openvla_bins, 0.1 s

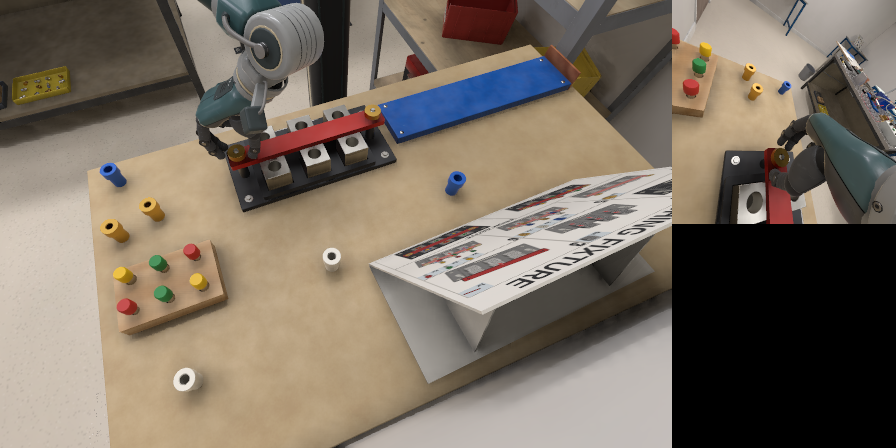R -165 -122 577, 0 46 89, -99 -12 6, 37, tips 15 21 124, 24 73 125, 6 72 125, -10 41 63, -22 40 57. Base. Camera 1386, 0 -46 -89

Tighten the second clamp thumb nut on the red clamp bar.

128 128 128 127 111 94 98 128 128 128 128 128 128 128 128 128 128 128 128 128 128 128 128 128 128
